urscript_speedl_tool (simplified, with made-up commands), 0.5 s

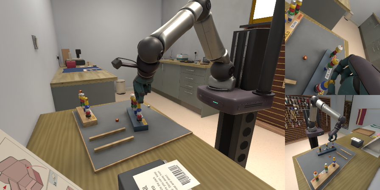R -18 214 583, -1 100 -1, -22 0 98, 2, tips 18 34 107, 19 57 109, 6 45 63, -10 42 56, -22 42 51. Base. Camera 334, -1 30 96, 100 2 0

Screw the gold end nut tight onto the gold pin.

speedl(in_tool([-0.001, -0.004, 0.000, 0.00, 0.00, 1.29]), a=5)
rq_move(255)
set_thumb([0.000, 0.000, 0.000])
set_index([0.000, 0.000, 0.000])
set_middle([0.000, 0.000, 0.000])
set_ring([0.000, 0.000, 0.000])
set_little([0.000, 0.000, 0.000])
set_base([0.000, 0.000, 0.000])
